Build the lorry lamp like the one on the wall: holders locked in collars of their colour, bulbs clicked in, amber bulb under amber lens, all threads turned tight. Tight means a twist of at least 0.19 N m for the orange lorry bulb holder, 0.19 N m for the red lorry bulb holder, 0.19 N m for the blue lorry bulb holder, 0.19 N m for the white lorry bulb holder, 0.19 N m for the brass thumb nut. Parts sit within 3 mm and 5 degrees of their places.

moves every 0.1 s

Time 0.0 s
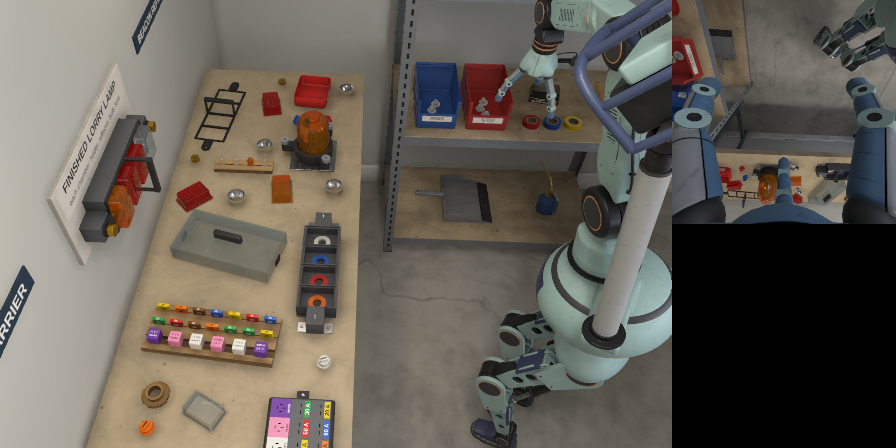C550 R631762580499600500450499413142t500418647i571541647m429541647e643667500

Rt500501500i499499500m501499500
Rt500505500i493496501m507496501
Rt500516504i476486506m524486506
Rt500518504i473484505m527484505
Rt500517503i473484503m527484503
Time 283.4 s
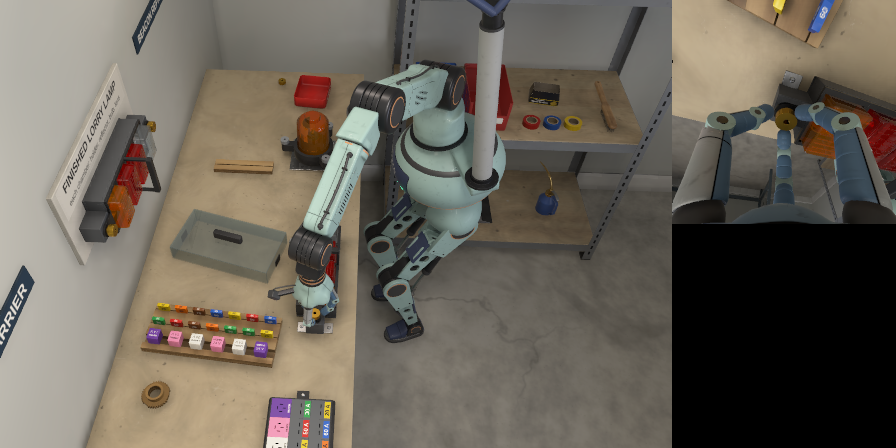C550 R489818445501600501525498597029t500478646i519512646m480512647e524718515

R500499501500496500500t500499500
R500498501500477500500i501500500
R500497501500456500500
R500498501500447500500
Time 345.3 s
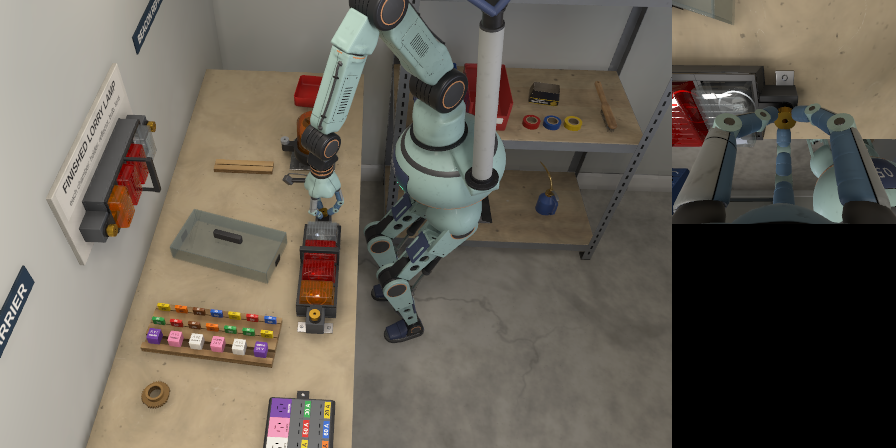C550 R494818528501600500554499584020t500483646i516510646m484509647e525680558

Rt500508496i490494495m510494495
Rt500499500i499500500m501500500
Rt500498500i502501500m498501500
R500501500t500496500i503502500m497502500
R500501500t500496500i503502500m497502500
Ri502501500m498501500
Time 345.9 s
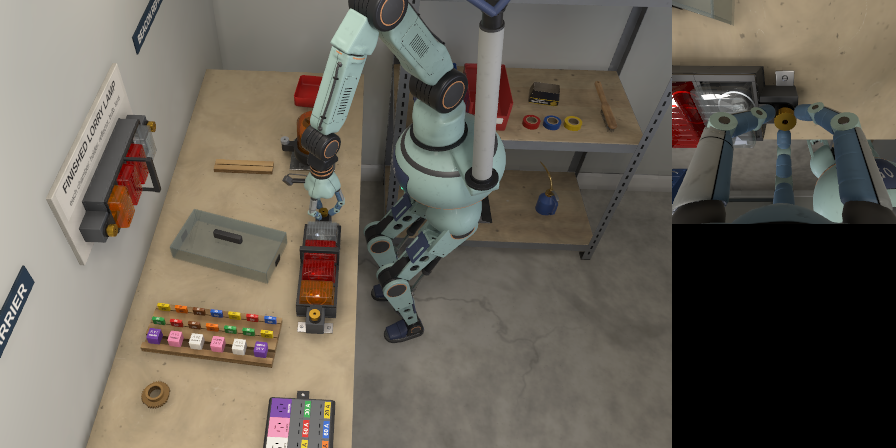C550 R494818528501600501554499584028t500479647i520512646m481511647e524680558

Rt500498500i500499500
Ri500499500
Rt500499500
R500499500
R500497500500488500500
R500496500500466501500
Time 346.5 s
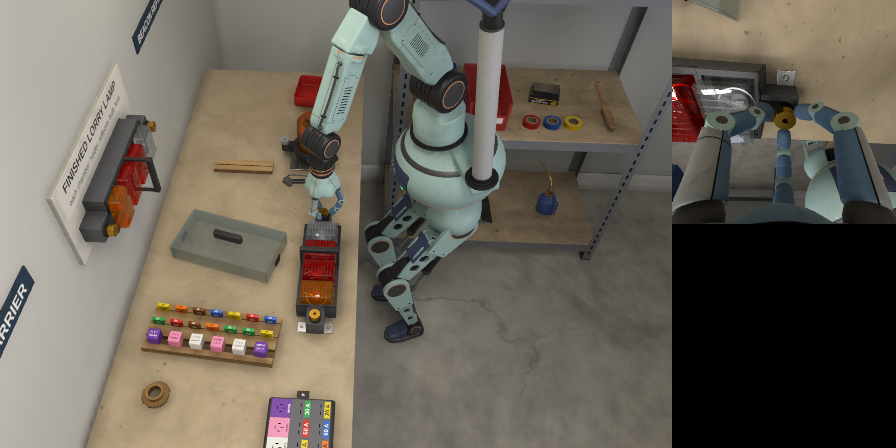C550 R494817528501600501543499590029t500477647i520511646m480511647e525679558

R501497500500450501500i500501501
R501499500500444500500
R500499501500444500500
R499500501499444500500
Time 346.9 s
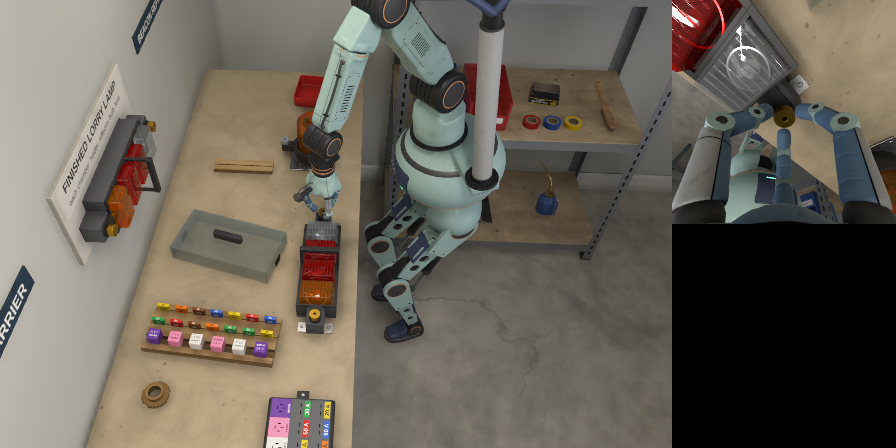C550 R494816528500600500463500593030t500477647i520512647m480511647e526679558

R500500500500444500500
R500500500500444500500
R500500500500445500500
R500500500500445500500
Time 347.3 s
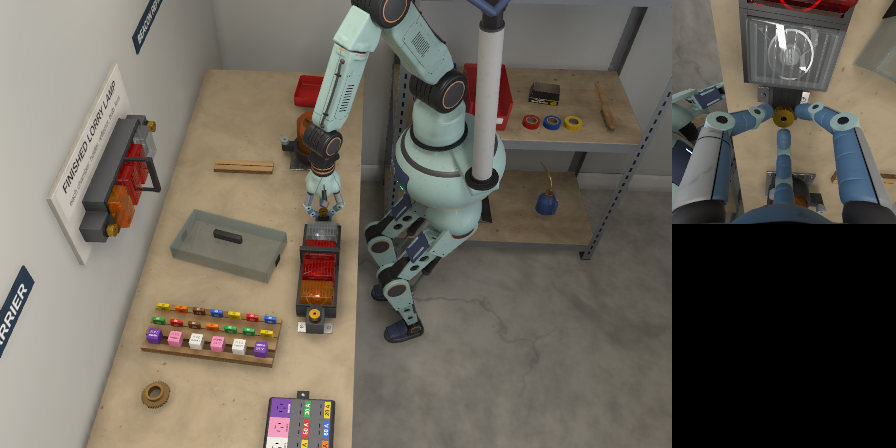C550 R494817529500600500411500545030t500477647i520512647m480511647e526678559

R500500500501444500500
R500500500501444500500
R500500500500445500500
R500500500500445500500
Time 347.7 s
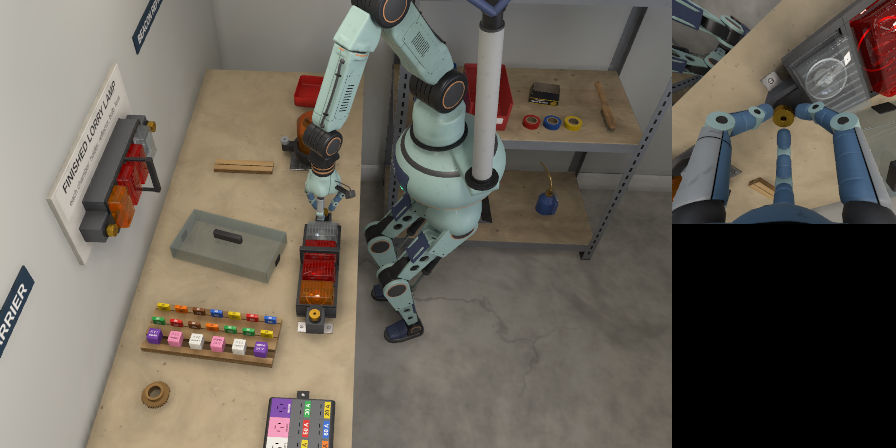C550 R494816529500600499411499455030t500477647i520512647m480511647e526678559

R500500500501445500500
R500500500501444500500
R500500500500445500500
R500500500500444500500
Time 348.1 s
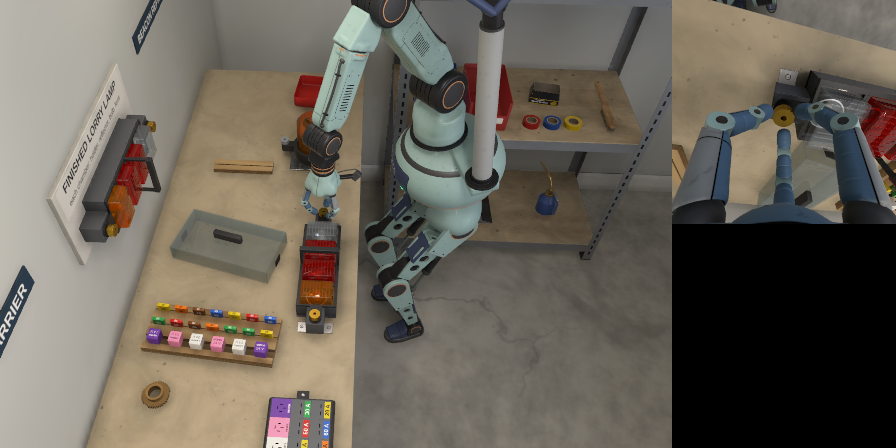C550 R494816529500600499474499403030t500477647i520512647m480511647e526678559

R500500500501443500500
R500500500501445500500
R500500500500445500500
R500500500500445500500
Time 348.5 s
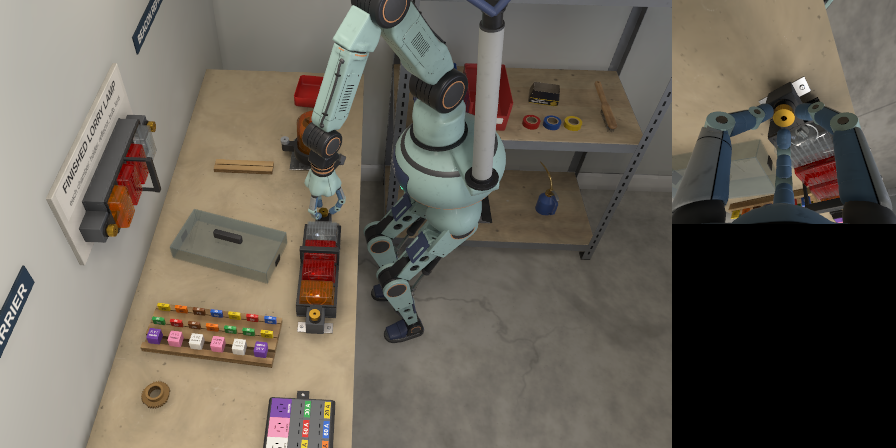C550 R494816529500600499554499416030t500477647i520512647m480511647e526679559

R500500500501444500500
R500500500501444500500
R500501500500444500500
R500502500500445500500
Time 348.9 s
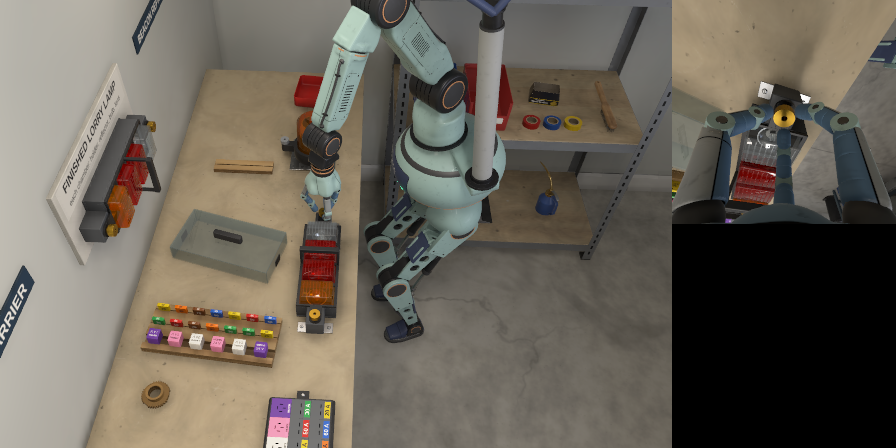C550 R494817529500600500599500483030t500477647i520512647m480511647e526679559

R500503500500444500500
R500503500500444500500
R500503500500457500500
R500501500500479501500
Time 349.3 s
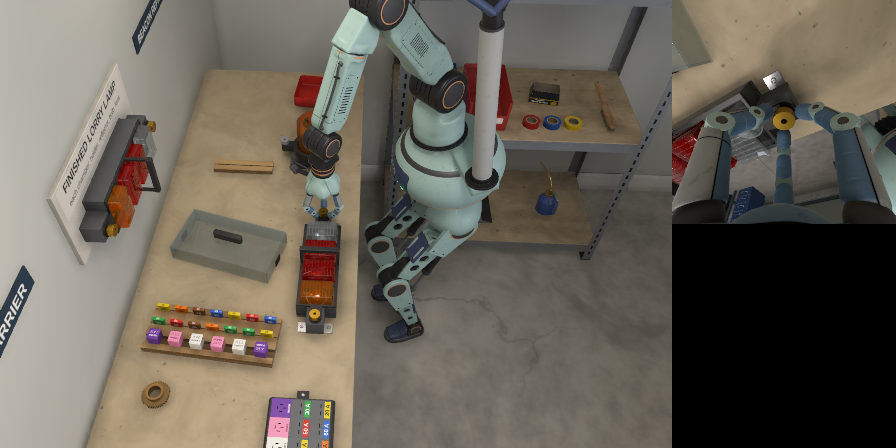C550 R494818529500600500586500551030t500477647i520512647m480511647e525679558

R500500500500495501500
hold
hold
Rt500505500i495497500m505497500
hold
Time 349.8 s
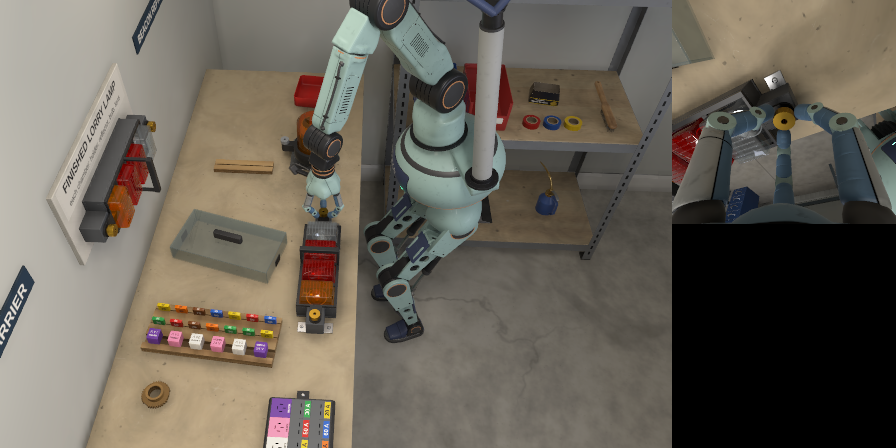C550 R494818529500600500586500552025t500480647i518511647m482510647e525679558

Rt500505500i495496500m505497500
Rt500501500i498498499m502499499
Rt500506497i491495495m509495495
Rt500512494i484491491m515491491
Rt500516492i480488488m519489488
Rt500515493
Rt500514493m519490489
hold
R500499500500513500500
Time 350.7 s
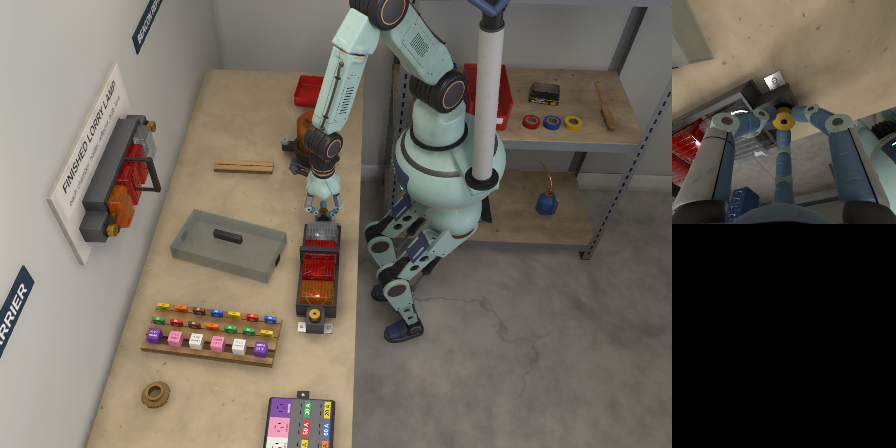C550 R494818529500600500586500552019t500482646i515509647m485509646e525679558

R500499500499537500500
R500500500499553500500
R500499500500559499500
R500499500500560499500i480490489m517488490
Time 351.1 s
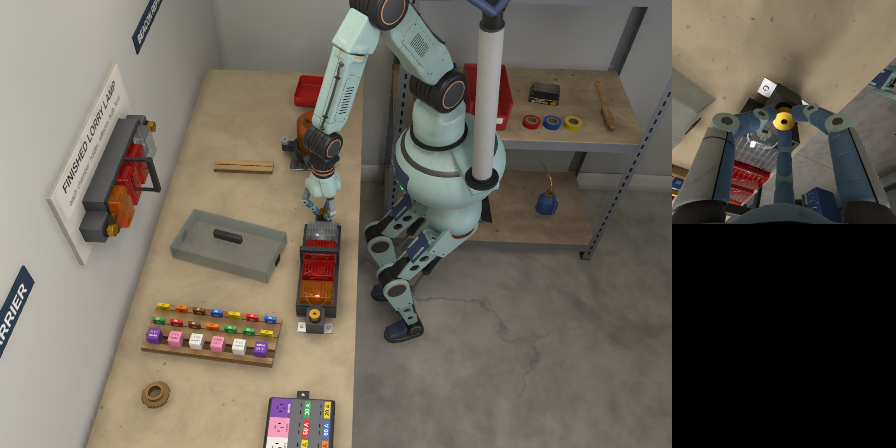C550 R494818529500600500599500486019t500482646i516508647m485509646e525679558

R500500500500561500500
R500499500499560500500
R500499500499560500500
R500499500500560500500
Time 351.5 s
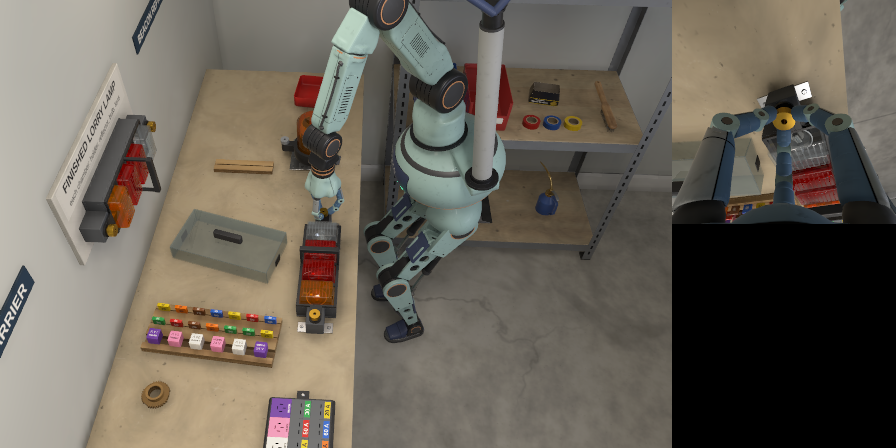C550 R494818529500600499559499420019t500482646i515509647m485509646e525679558

R500499499500559500500
R500499499500560500500
R500499500500560500500
R500499500499561500500
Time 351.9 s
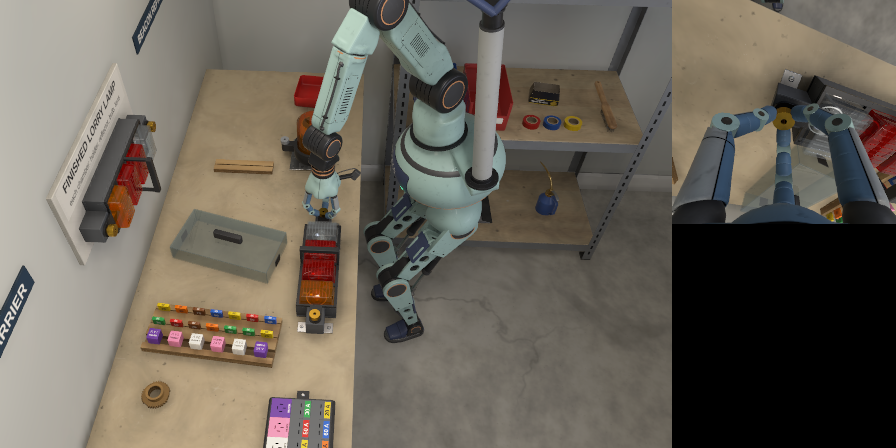C550 R494818529500600500465500406019t500482646i515509647m484508646e525679558

R500499500499560500500
R500499500499560500500
R500499500500559500500
R500499500500559500500
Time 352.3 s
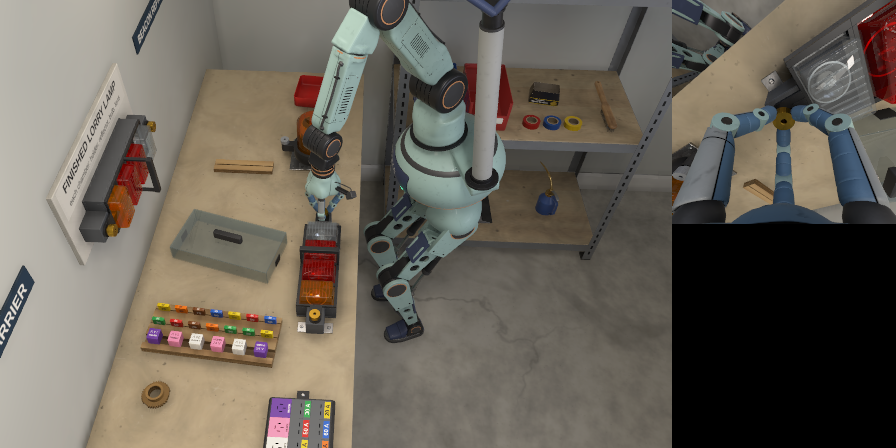C550 R494818529500600500405500469019t500482646i515509647m484508646e525679558

R500499499500560500500
R500499500499560500500
R500499500499560500500
R500499500500560500500
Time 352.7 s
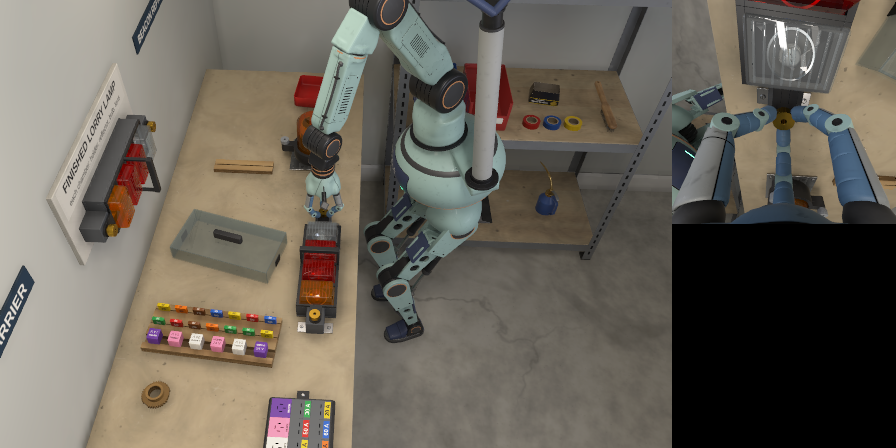C550 R494818529500600500416500555019t500482646i515509647m484508646e525679558

R500499499500560500500
R500499499499559500500
R500499500499559500500
R500499500500560500500
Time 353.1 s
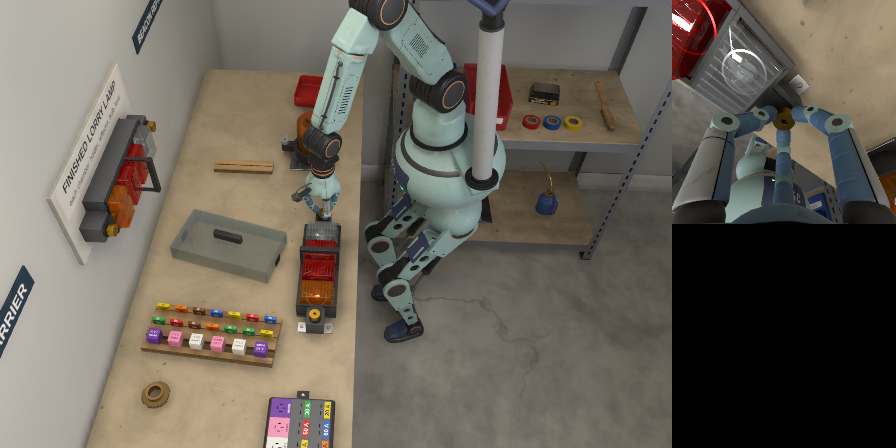C550 R494818529500600499490501600019t500482646i515509647m484508646e525679558

R500499499500560500500
R500499499500547500500
R500499500500522500500
R500499500500506500500
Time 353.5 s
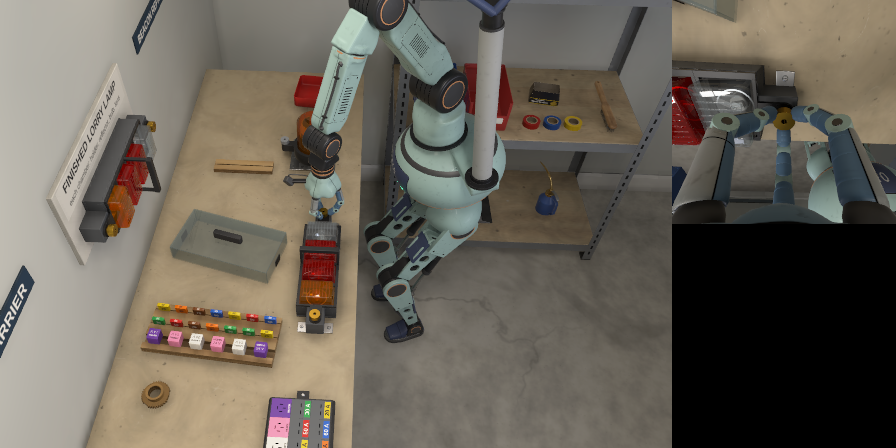C550 R494818529500600500552500585019t500482646i515509647m484509646e525680558

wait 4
R500498499
hold
hold
Rt500511495i486492492m514492492
Rt500504499i495497498m505497498
Rt500499500i501500500m499500500
R500498500t500497500i502501500m497501500
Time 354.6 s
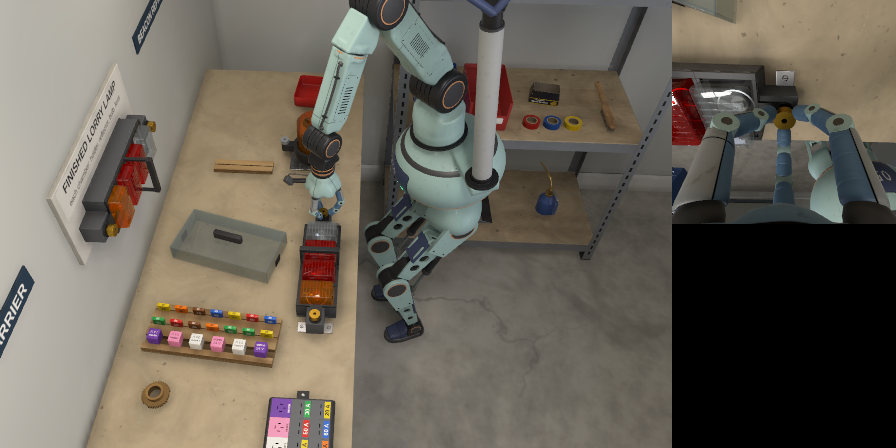C550 R494818528500600500552500585023t500481647i517510648m483510647e525679558

Rt500496499i503502499m497501499
hold
Rt500499500i502501500m498501500
hold
Rt500499501i501500500
R500499500
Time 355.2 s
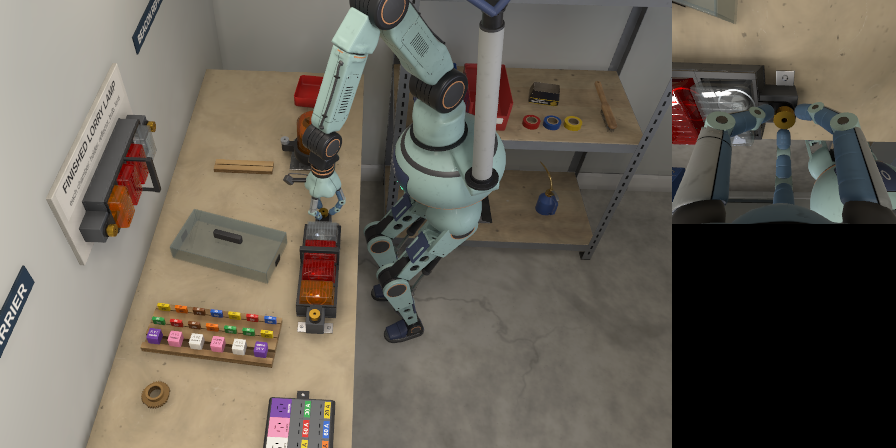C550 R494818529500600500552500585029t500478646i520512647m480511646e525679558

R500498500500496500500m500501500
R500497500500477500500
R500497500500457500500
R500498500500447500500
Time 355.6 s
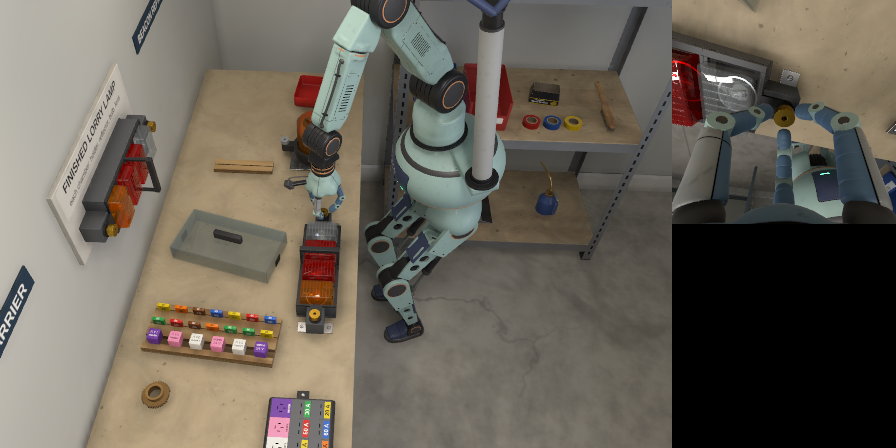C550 R494817529500600500531500595030t500477647i520512647m480512646e526679559

R500499500500445500500
R500500500500444501500
R500500500500444501500
R500500500501445500500
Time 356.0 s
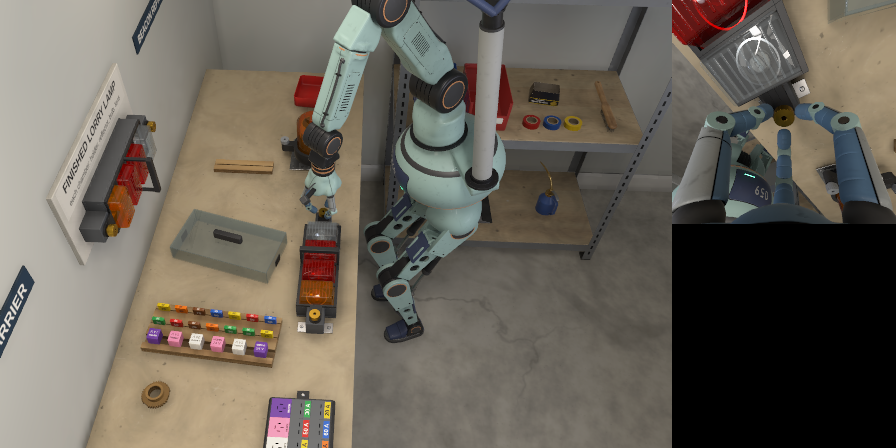C550 R494816528500600499442500582030t500477647i520512647m480512646e526678559

R500500500501445500500
R500501500500445500500
R500500500500445500500
R500500500501444500500
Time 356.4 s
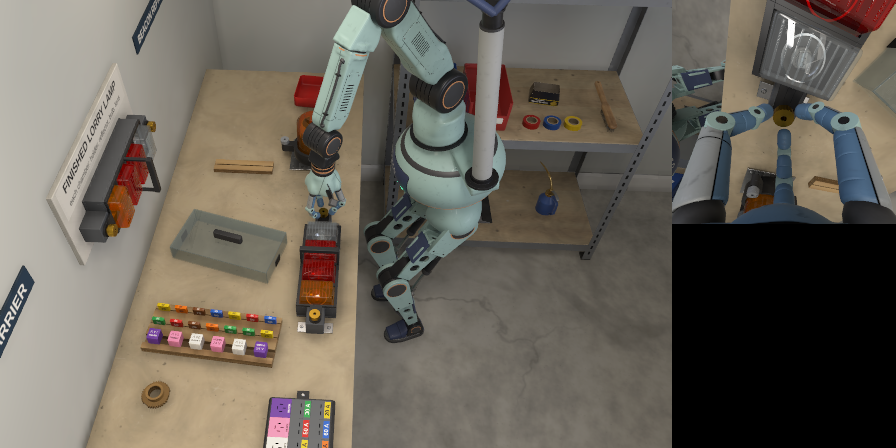C550 R494816529500600499401500513030t500477647i520512647m480512646e526678559

R500500500501444500500
R500500500500444500500
R500500500500445500500
R500500500501444500500
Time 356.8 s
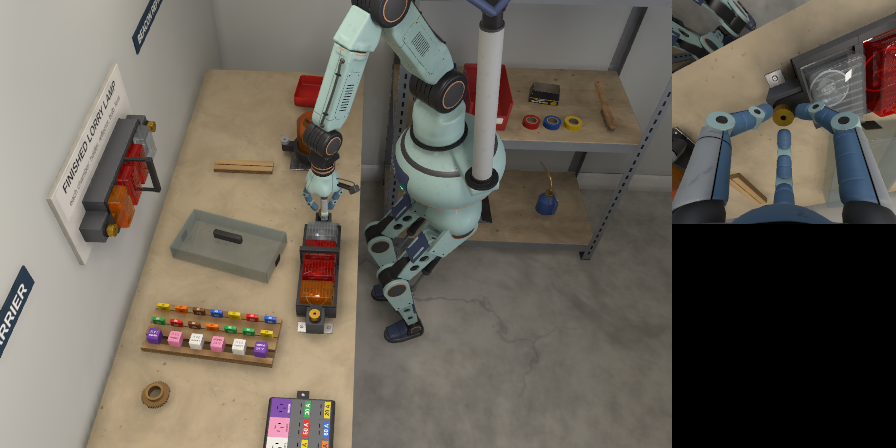C550 R494816529500600499424499435030t500477647i520512647m480512646e526678559

R500500500501445500500
R500500500500445500500
R500500500500445500500
R500500500501444500500
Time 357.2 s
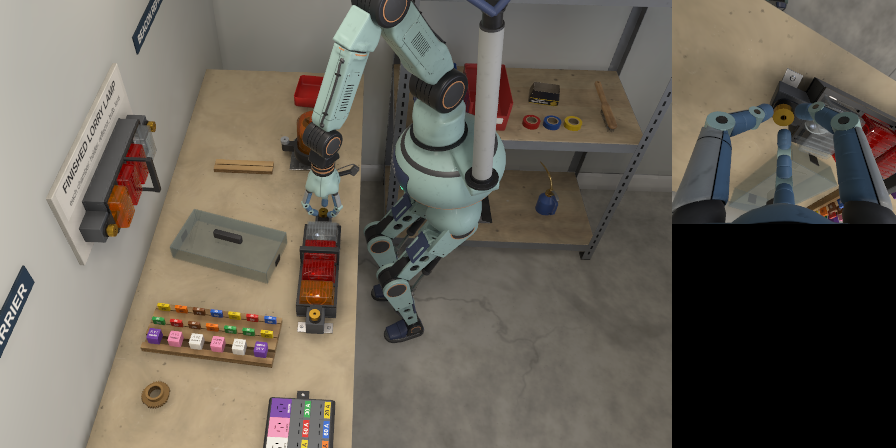C550 R494816529500600499496499400030t500477647i520512647m480512646e526678559

R500500500501444500500
R500500500500444500500
R500500500500444500500
R500500500500444500500
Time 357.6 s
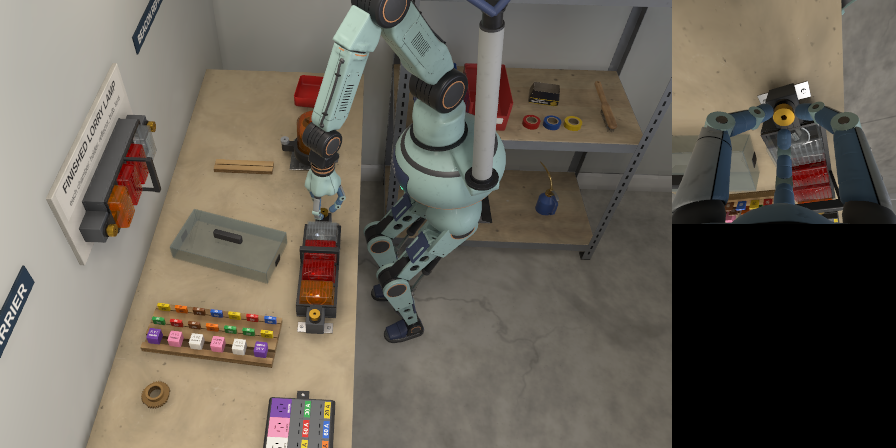C550 R494816529500600500571500430030t500477647i520512647m480512646e526678559

R500500500500444500500
R500501500501445501500
R500503500501444501500
R500503500500445500500
